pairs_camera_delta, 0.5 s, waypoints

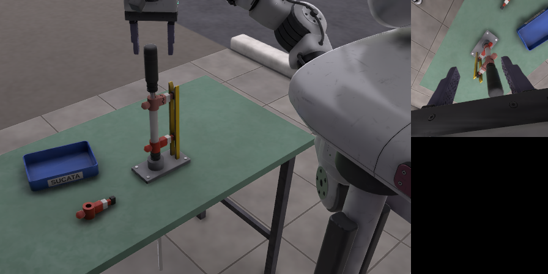R -118 -201 1049, -2 82 58, -100 -2 -1, 66. Base. Camera 871, 3 -81 -58

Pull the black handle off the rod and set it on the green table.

position x=-11 y=-41 z=+64 rotation rx=+0.5 ry=+5.6 rz=+4.1
